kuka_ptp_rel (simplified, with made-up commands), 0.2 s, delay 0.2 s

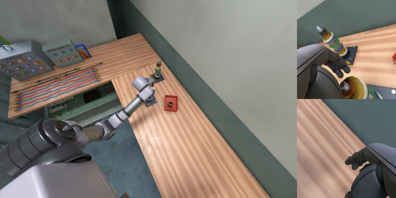R joints -44 44 119 11 -36 35, 291 -413 102, 0 0 -100, 100 0 0, 96, tips 15 -12 123, 26 105 124, 5 106 125, -16 106 122, -40 102 103. L joints 8 12 103 -4 -77 27, 513 379 179, 0 0 -100, -91 -42 0, 63, tips 15 -7 124, 24 -85 125, 5 -85 125, -11 -40 66, -27 -37 59. Torso joints 635. Base. Head 48 62. Camera 203 48 879, 31 35 -88, 74 -67 0

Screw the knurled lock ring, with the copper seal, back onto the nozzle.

L: PTP_REL {A1 0.08, A2 -0.19, A3 -0.34, A4 -0.17, A5 0.27, A6 -0.04}
L: GRIP(51.6)
L: SET_thumb({thumb_x 0.0, thumb_y -3.8, thumb_z -0.1})
L: SET_index({index_x 0.0, index_y 3.6, index_z 0.0})
L: SET_middle({middle_x 0.0, middle_y 3.6, middle_z 0.0})
